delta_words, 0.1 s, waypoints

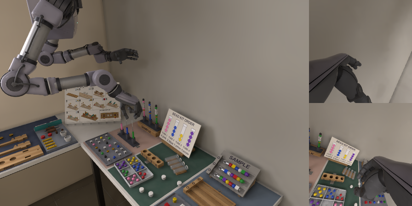R -123 461 897, 0 100 0, 97 0 25, 22, tips 15 28 124, 22 66 125, 5 66 125, -11 40 66, -27 37 60. L -168 281 1327, 61 22 -76, -78 37 -51, 96, tips 15 12 123, 26 -105 124, 5 -106 125, -16 -106 121, -40 -102 103. Base. Camera 1560, -1 41 91, 100 3 0

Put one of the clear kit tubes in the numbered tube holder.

R right 1 away 1 tipaway 0t500500500i500500500m500499500r500500499l500500501 L right 1 up 1 away 1 tipaway 0t500500500r500500500 B511496579
